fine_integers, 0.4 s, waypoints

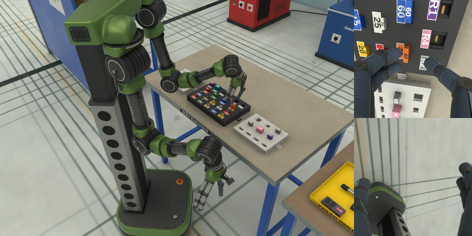R 379 -445 77, -14 -44 -89, -57 -70 44, 126, tips 0 -75 146, 12 74 147, -12 74 147. L 491 174 89, -8 -6 -99, 72 69 -10, 33, tips 0 25 145, 12 -25 146, -12 -25 147. Base. Camera 394 -1098 1080, -13 74 -66, 99 11 -7
37896,-44547,7678,25282,-8413,17,12610,0,-7486,14558,1151,7368,14672,-1152,7367,14672,49054,17367,8912,-12160,-28394,1416,3285,0,2522,14503,1151,-2486,14640,-1151,-2460,14655,0,0,0

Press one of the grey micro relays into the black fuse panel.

37903,-44557,7646,25286,-8418,28,12610,0,-7483,14560,1151,7360,14675,-1152,7361,14675,56007,5462,7919,-12181,-28466,1474,3400,0,2581,14506,1152,-2477,14625,-1151,-2434,14664,-3,-2,-2
